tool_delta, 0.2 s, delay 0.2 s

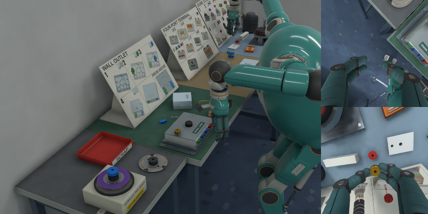R 409 891 2440, 1 100 1, -67 1 -74, 17, tips 0 -17 145, 12 17 147, -12 16 146. L 160 799 1189, 0 100 -1, -18 1 98, 33, tips 0 26 145, 12 -25 147, -12 -24 147. Base. Camera 955, -3 50 87, 100 5 0

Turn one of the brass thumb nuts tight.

R532572462499500478485t500508497i500492497m500493498 L519530505500499444499t500500500i500500500m500500500 B500500500
